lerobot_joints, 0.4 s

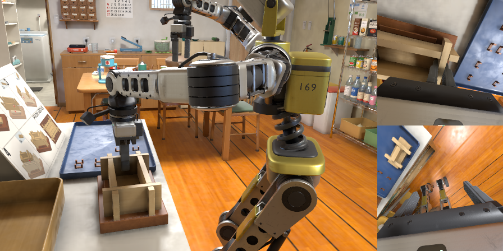R joints 128 50 -100 109 -61 101 -113, 374 -208 275, 0 0 -100, -14 -99 0, 110. L joints 106 75 -113 114 -89 82 -113, 380 346 64, 0 0 -100, 48 -88 0, 11. Torso joints 392. Camera 63 1058 423, 20 -93 -31, -98 -22 2
{"right_j1.pos": 128.4, "right_j2.pos": 50.5, "right_j3.pos": -100.5, "right_j4.pos": 108.5, "right_j5.pos": -60.7, "right_j6.pos": 100.7, "right_j7.pos": -113.2, "right_grip.pos": 100, "left_j1.pos": 106.1, "left_j2.pos": 75.2, "left_j3.pos": -112.9, "left_j4.pos": 113.9, "left_j5.pos": -89.4, "left_j6.pos": 81.7, "left_j7.pos": -113.3, "left_grip.pos": 10, "t1.pos": 392.0}

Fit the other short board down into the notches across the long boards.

{"right_j1.pos": 128.4, "right_j2.pos": 50.5, "right_j3.pos": -100.5, "right_j4.pos": 108.5, "right_j5.pos": -60.7, "right_j6.pos": 100.7, "right_j7.pos": -113.2, "right_grip.pos": 100, "left_j1.pos": 106.1, "left_j2.pos": 75.2, "left_j3.pos": -112.9, "left_j4.pos": 113.9, "left_j5.pos": -89.4, "left_j6.pos": 81.7, "left_j7.pos": -113.3, "left_grip.pos": 39, "t1.pos": 392.0}
